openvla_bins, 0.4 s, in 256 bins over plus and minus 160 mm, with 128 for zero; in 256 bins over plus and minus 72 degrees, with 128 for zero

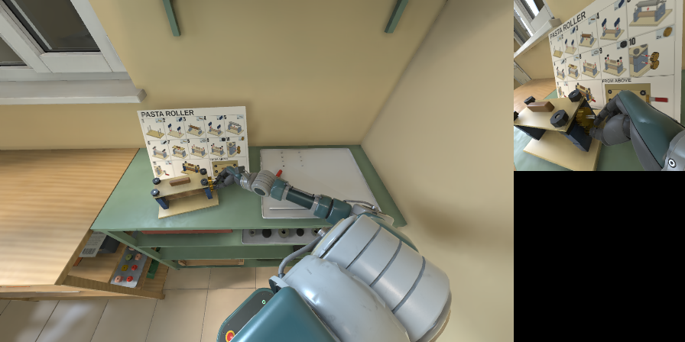R -166 52 698, -82 49 30, -22 -75 62, 1, tips 16 31 126, 17 51 124, 7 44 74, -9 40 66, -21 39 60. Base. Head -39 50. Camera 620, -1 -64 -77

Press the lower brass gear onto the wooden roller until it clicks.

137 119 122 128 128 128 0 127 131 127 127 132 129 128 128 128 128 128 128 128 128 128 128 129 129 128 128
